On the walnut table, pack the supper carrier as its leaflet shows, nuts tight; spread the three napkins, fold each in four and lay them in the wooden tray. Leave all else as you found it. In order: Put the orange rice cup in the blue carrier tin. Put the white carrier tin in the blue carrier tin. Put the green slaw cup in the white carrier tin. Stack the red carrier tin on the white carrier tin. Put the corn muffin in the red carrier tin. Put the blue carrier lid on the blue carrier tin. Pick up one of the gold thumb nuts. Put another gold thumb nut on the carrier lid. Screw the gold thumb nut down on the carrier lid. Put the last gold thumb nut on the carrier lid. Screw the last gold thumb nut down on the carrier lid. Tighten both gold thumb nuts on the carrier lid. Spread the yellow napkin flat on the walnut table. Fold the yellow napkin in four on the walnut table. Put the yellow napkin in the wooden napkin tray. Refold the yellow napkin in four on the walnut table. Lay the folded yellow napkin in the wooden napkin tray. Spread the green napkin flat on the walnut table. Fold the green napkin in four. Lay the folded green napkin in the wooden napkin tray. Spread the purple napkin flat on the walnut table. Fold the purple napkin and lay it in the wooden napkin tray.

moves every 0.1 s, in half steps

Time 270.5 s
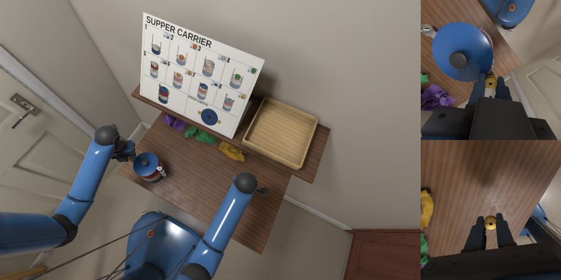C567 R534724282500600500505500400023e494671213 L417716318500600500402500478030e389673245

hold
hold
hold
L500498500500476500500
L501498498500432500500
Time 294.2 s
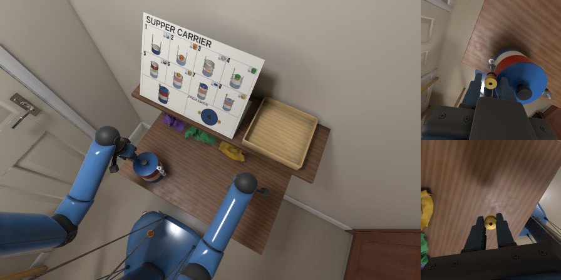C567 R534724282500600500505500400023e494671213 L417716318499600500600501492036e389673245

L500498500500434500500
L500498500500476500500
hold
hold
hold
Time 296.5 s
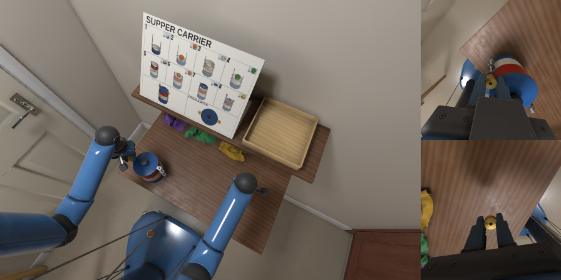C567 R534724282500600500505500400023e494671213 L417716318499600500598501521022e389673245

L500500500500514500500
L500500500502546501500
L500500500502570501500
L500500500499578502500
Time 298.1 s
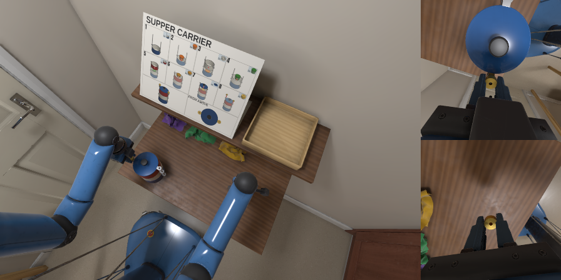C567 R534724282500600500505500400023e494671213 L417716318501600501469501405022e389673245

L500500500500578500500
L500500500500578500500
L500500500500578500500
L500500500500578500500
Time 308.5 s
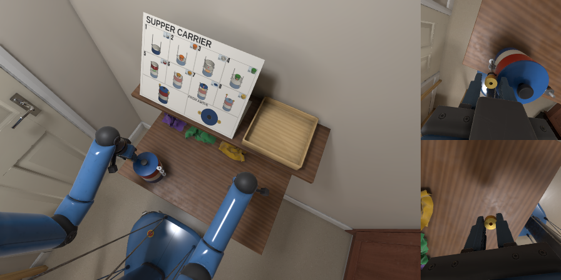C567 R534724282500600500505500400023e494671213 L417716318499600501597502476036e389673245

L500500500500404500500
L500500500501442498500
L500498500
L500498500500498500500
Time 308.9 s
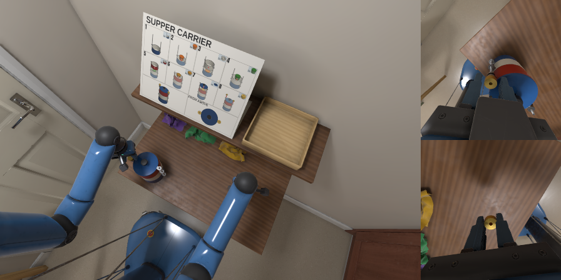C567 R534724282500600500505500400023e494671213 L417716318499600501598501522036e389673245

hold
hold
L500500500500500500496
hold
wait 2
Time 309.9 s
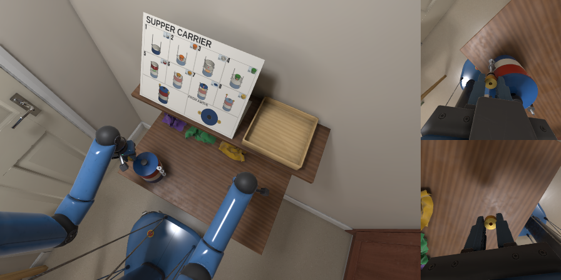C567 R534724282500600500505500400023e494671213 L417716318499600500598501522024e389673245

L498500499500500500496
hold
L500500500500500500496
hold
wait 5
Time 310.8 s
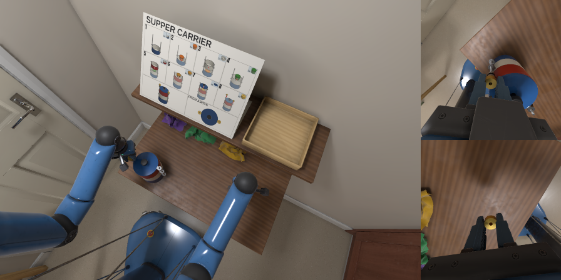C567 R534724282500600500505500400023e494671213 L417716318499600500598501522022e389673245

L498500499502508501500
L498500499500538500500
L500500500500566500500
L500500500500576500500
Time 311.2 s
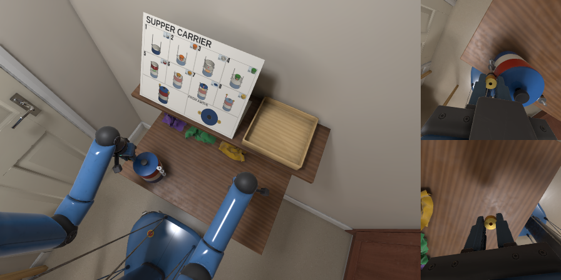C567 R534724282500600500505500400023e494671213 L417716318499600501599501488022e389673245

L500500500500578500500
L500500500500578500500
L500500500500578500500
L500500500500578500500
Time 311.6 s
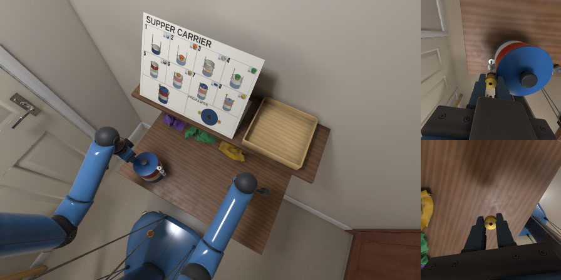C567 R534724282500600500505500400023e494671213 L417716318500600502580501440022e389673245

L500500500500578500500
L500500500500578500500
L498500499500578500500
L498500499500578500500
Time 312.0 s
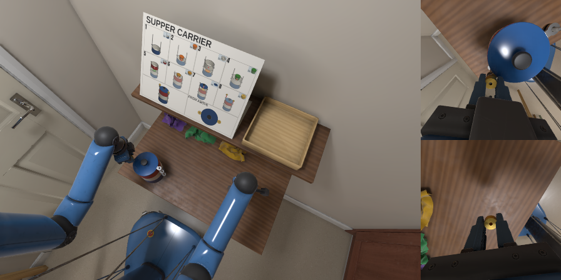C567 R534724282500600500505500400023e494671213 L417716318501600501525501403022e388673244

L500500500500578500500
L500500500500578500500
L500500500500578500500
L500500500500578500500
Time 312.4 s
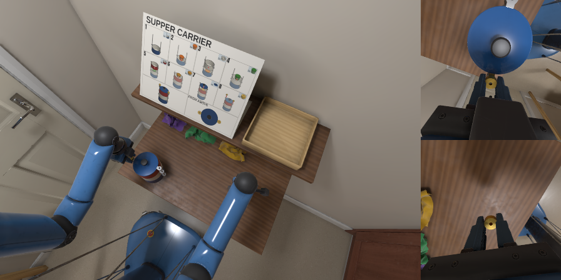C567 R534724282500600500505500400023e494671213 L417716318501600501473501404022e389673244

L500500500500578500500
L498500499500578500500
L498500499500578500500
L500500500500578500500
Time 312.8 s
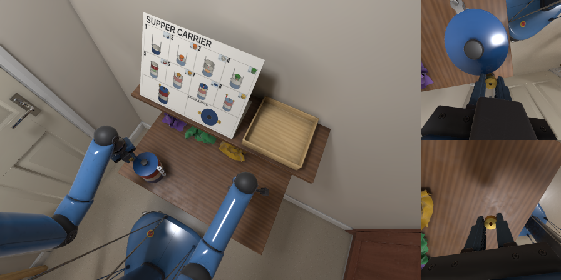C567 R534724282500600500505500400023e494671213 L417716318502600500419501441022e389673245

L500500500500578500500
L500500500500570500500
L500500500500542500500
hold
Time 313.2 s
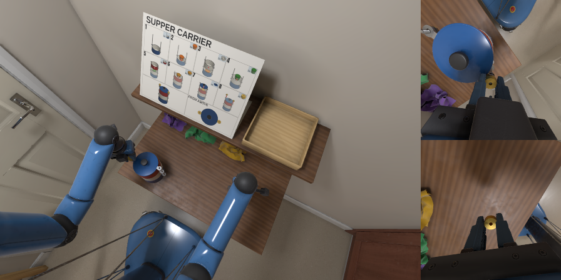C567 R534724282500600500505500400023e494671213 L417716318501600499402501478022e389673245

hold
L500500500500500500514
hold
hold
hold
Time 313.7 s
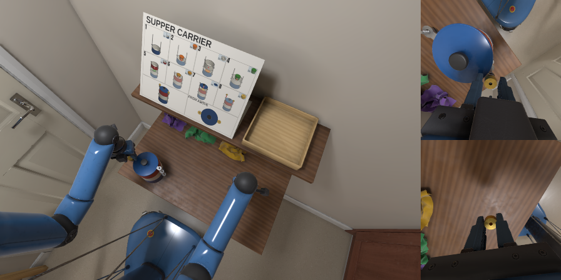C567 R534724282500600500505500400023e494671213 L417716318501600499402501478036e389673245

hold
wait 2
L500498500501500503500
L498498499503500504500
hold
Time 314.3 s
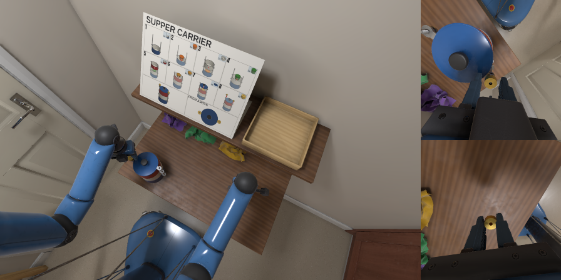C567 R534724282500600500505500400023e494671213 L417716318500600500402500478036e389673245

L500500500
hold
hold
L500500500500492500500
L500500500500454500500
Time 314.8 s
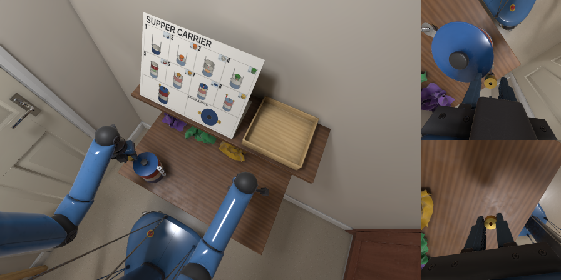C567 R534724282500600500505500400023e494671213 L417716318500600500403500476036e389673245

L500500500500416500500
L501500498500398500500
L501500498500394500500
L498498499500392500500
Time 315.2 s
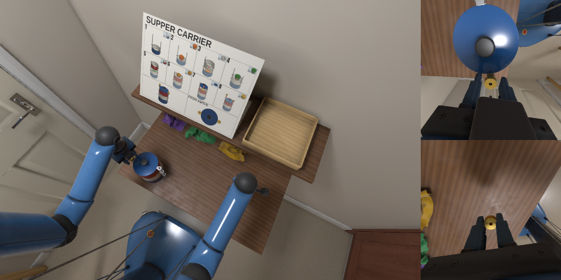C567 R534724282500600500505500400023e494671213 L417716318500600500442500418036e389673245

L498498499500392500500
L500500500500394500500
L500500500500394500500
L500500500500394500500
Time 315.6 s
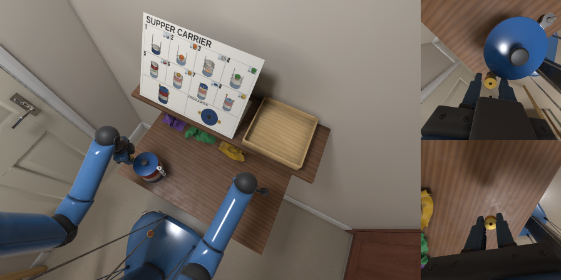C567 R534724282500600500505500400023e494671213 L417716318500600500530500405036e389673245

L500500500500392500500
L500500500500392500500
L499498502501394498500
L499498502500394500500
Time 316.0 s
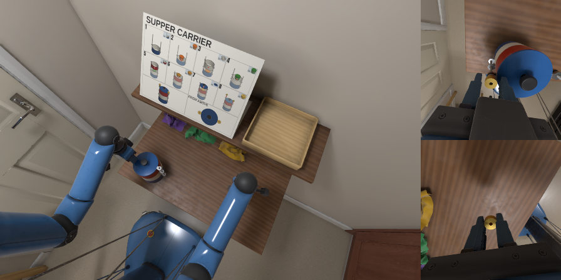C567 R534724282500600500505500400023e494671213 L417716318500600500590500457036e389673245

L500500500500392500500
L501500498500392500500
L501500498500422500500
L500498500500466500500
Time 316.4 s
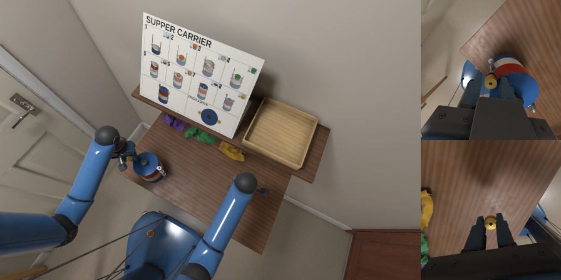C567 R534724282500600500505500400023e494671213 L417716318500600500598500521036e389673245

L500498500
hold
hold
L500500500500500500496
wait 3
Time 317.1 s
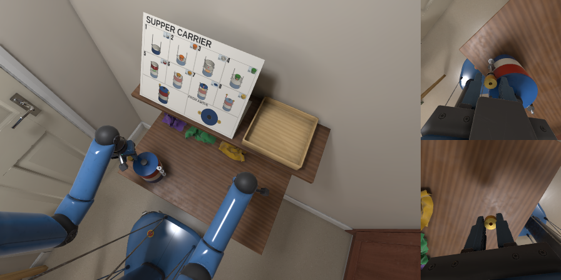C567 R534724282500600500505500400023e494671213 L417716318500600500598500522032e389673245

hold
L500500500500500500496
hold
L501500498500500500496
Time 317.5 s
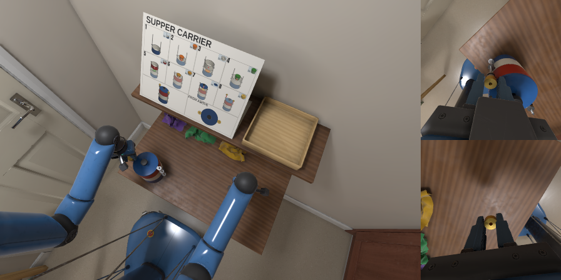C567 R534724282500600500505500400023e494671213 L417716318500600500598500522024e389673245

hold
L500500500500500500496
hold
L500498500500500500496
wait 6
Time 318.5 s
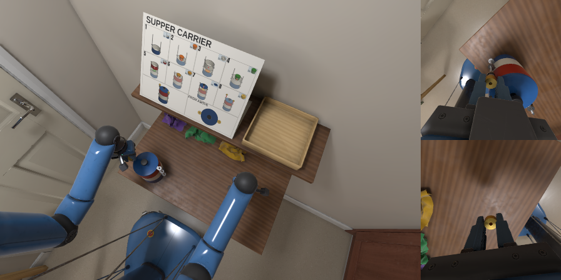C567 R534724282500600500505500400023e494671213 L417716318500600500598500522022e389673245

L500498500500508500500
L500498500500536500500
L500498500500566500500
L500498500500578500500
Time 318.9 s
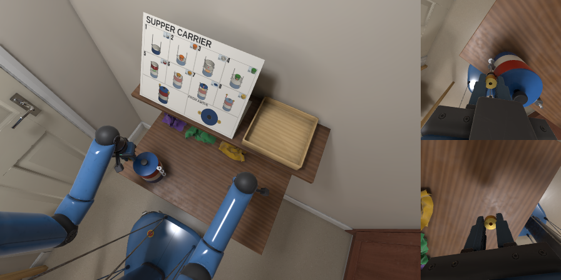C567 R534724282500600500505500400023e494671213 L417716318500600500600500495022e389673245

L500498500500578500500
L500498500500578500500
L500498500500578500500
L501498498500578500500
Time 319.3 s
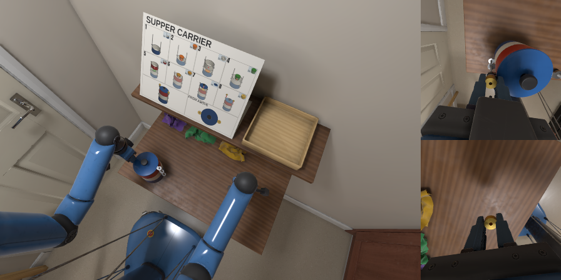C567 R534724282500600500505500400023e494671213 L417716318500600500584500446022e389673245

L501498498500578500500
L500500500500578500500
L500500500500578500500
L501498498500578500500
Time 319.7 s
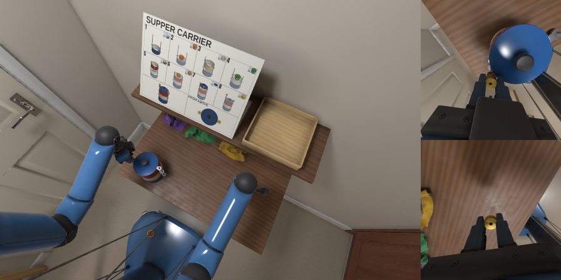C567 R534724282500600500505500400023e494671213 L417716318500600500539500408022e389673245

L501498498500578500500
L500500500500578500500
L500500500500578500500
L500498500500578500500
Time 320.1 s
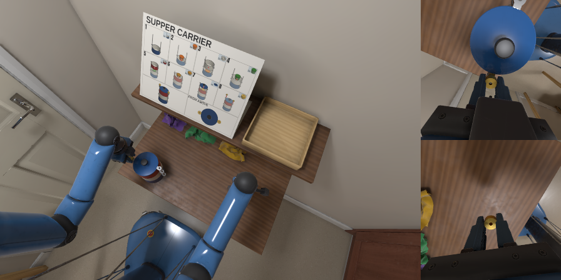C567 R534724282500600500505500400023e494671213 L417717318500600500473500404022e389673245

L500498500500578500500
L500498500500578500500
L500498500500578500500
L501498498500578500500
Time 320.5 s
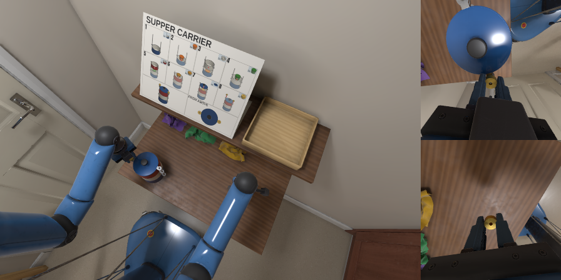C567 R534724282500600500505500400023e494671213 L417717318500600500424500435022e389673245

L501498498500578500500
L500498500500570500500
L500500500500542500500
L500498500500514500500
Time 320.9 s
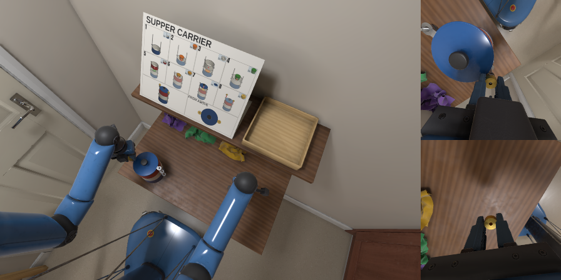C567 R534724282500600500505500400023e494671213 L417717318500600500403500476022e389673245

hold
hold
L500498500500500500514
hold
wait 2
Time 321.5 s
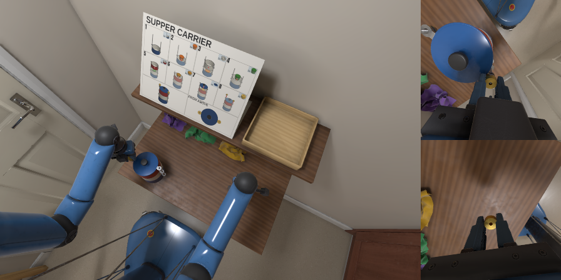C567 R534724282500600500505500400023e494671213 L417717318500600500402500479022e389673245

hold
L501500498
hold
hold
hold
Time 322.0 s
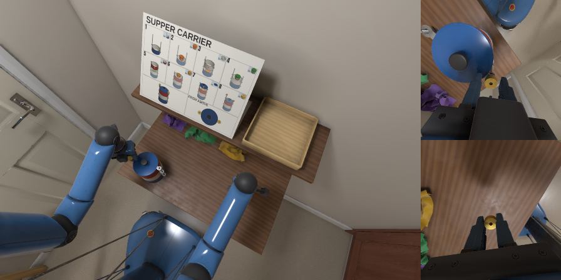C567 R534724282500600500505500400023e494671213 L417716318500600500402500478036e389673245

L498500499500492500500
L500500500500484500500
L500500500500476500500
L500500500500468500500
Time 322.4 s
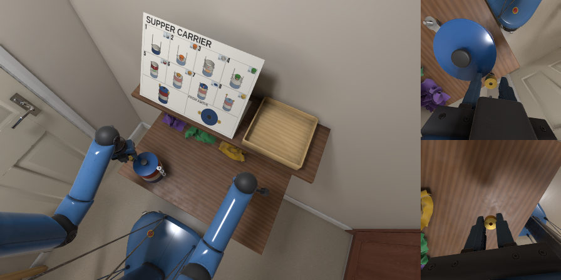C567 R534724282500600500505500400023e494671213 L417717318500600500407500465036e389673245

L500498500500464500500
L500498500500464500500
L500500500500466500500
L500500500500466500500
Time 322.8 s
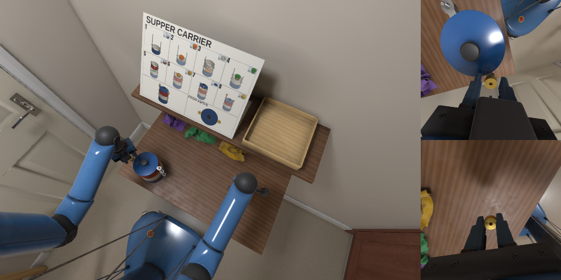C567 R534724282500600500505500400023e494671213 L417717318500600500419500441036e389673245

L500500500500464500500
L500500500500464500500
L500500500500466500500
L500498500500466500500
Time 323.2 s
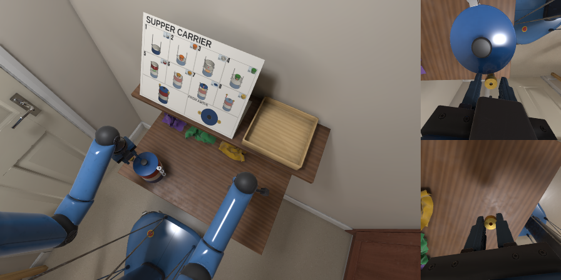C567 R534724282500600500505500400023e494671213 L417717318500600500438500421036e389673245

L500498500500464500500
L500500500500464500500
L500500500500464500500
L500500500500466500500
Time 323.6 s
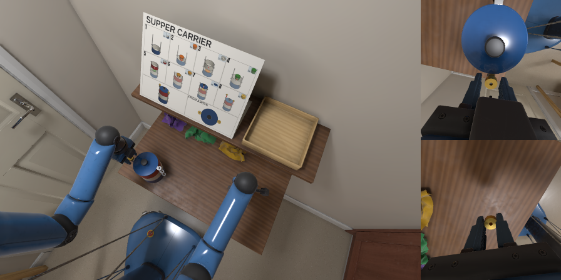C567 R534724282500600500505500400023e494671213 L417717318500600500463500407036e389673245

L498500499500464500500
L498500499500464500500
L500500500500464500500
L500500500500464500500
